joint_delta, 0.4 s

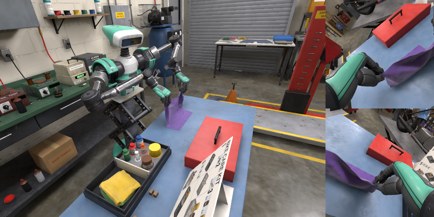R joints 78 55 -64 128 56 -82 67, 475 -111 159, 0 13 -99, 100 6 1, 0, tips 17 40 125, 27 48 125, 7 49 125, -10 43 56, -22 42 51. L joints 135 49 -124 127 69 -55 84, 473 92 157, 0 -14 -99, -100 8 -1, 0, tips 14 -41 125, 23 -48 125, 6 -47 125, -10 -43 56, -22 -42 51. Torso joints 227. Base. Camera 1011 -895 663, -51 70 -49, 83 56 -5

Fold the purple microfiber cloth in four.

R461531484556460514535500t502531485i492487493m498486492r500500500l501499501 L477517485557428488562501t505469485i496515493m498513492r500500500l500500500 B500500500
